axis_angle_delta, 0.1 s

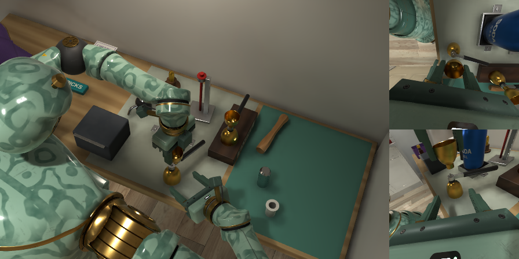R 383 -165 46, 28 89 -35, 95 -30 1, 68. L 403 -117 128, 1 0 -100, 100 -7 1, 41. Base. Camera -157 -533 1188, 50 32 -81, 56 -83 2

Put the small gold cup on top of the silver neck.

right position: 0.5 1.6 -0.4
left position: -0.1 0.4 -0.4; rotation: -0.59 -0.04 -0.80 0.1; gripper: 3.1
base: 0.0 0.0 0.0
